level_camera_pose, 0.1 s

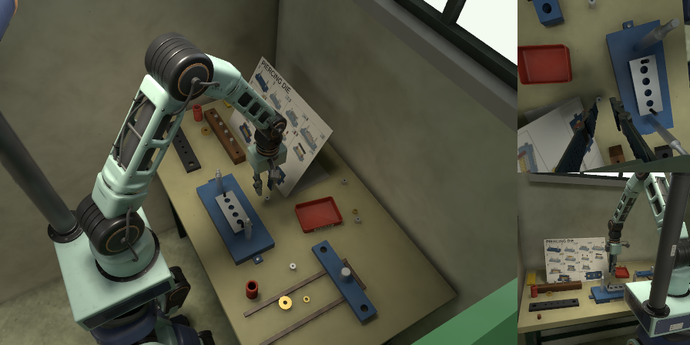R 36 998 693, -1 100 0, -88 -1 -48, 30. Base. Camera 1099, 1 80 60, 100 -2 0
R509750423499600500412499452030 B500500500

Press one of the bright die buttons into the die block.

R512755425500600500412500452030
